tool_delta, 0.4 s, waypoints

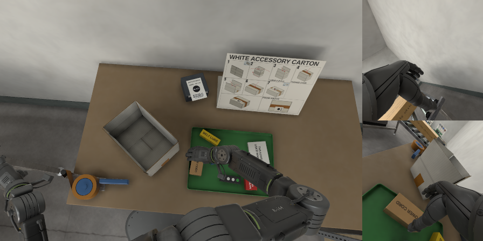R 71 966 145, 0 100 0, -98 0 19, 75, tips 12 -4 105, 18 83 105, 3 83 105, -11 84 102, -24 83 88. L -562 741 93, -45 82 36, 64 57 -51, 70, tips 12 2 105, 17 -80 105, 3 -81 105, -11 -81 102, -23 -81 89. Base. Camera 1066, 0 95 32, 100 0 0

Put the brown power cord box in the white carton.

R501502571500500501500t500500500i500500500m500500500r500500500l500499500 L500500500500500500499t500500500i500500500r500500500l500500500 B500500500
